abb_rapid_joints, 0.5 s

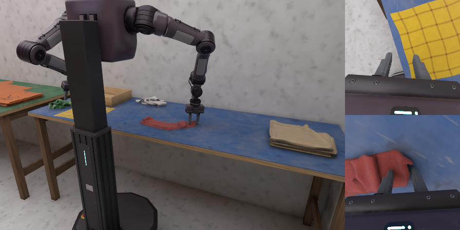R joints 66 46 -119 74 -42 -2 85, 422 -324 14, -3 4 -100, 58 -82 -5, 36. L joints -66 -2 14 135 29 -58 37, 130 421 156, 8 46 -88, 94 -32 -8, 43. Torso joints 909. Base. Camera -869 -831 576, 84 43 -35, 45 -89 0
T_ROB_R: MoveAbsJ [66.0,46.2,-118.9,74.1,-41.6,-1.7,85.1], vmax, fine, tool0;
T_ROB_R: g_MoveTo 36.2;
T_ROB_L: MoveAbsJ [-66.3,-2.4,14.0,135.1,28.6,-57.7,37.2], vmax, fine, tool0;
T_ROB_L: g_MoveTo 43.0;
Set_torso [908.5];
Set_base [0.0,0.0,0.0];

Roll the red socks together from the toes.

T_ROB_R: MoveAbsJ [65.7,46.6,-118.7,75.5,-41.3,-3.0,85.6], vmax, fine, tool0;
T_ROB_R: g_MoveTo 30.7;
Set_base [0.1,0.1,0.0];
